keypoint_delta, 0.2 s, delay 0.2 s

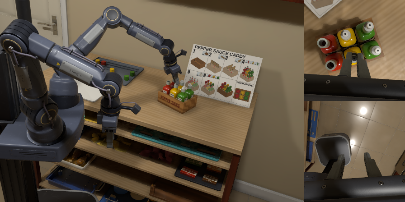R -96 720 936, 0 100 0, -1 0 -100, 40. L 194 806 1611, 34 93 15, 40 0 -92, 10. Base. Camera 962, 4 50 86, 100 -7 0

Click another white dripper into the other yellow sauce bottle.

R500500500 L500502500506501486495501512
